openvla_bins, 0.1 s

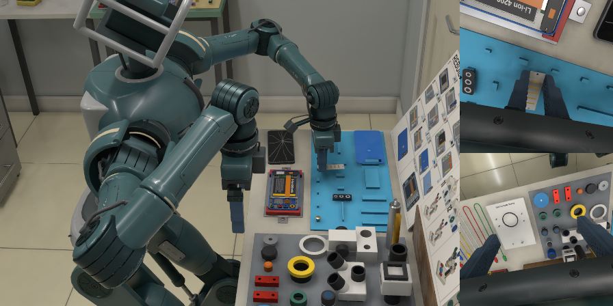R 20 89 1155, 6 82 57, 11 -58 81, 110. L 240 29 1713, 7 82 57, 2 -57 82, 21. Base. Camera 1061, -6 -82 -57

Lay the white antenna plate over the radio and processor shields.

128 128 128 128 128 128 255 116 134 120 129 130 130 44 128 128 128
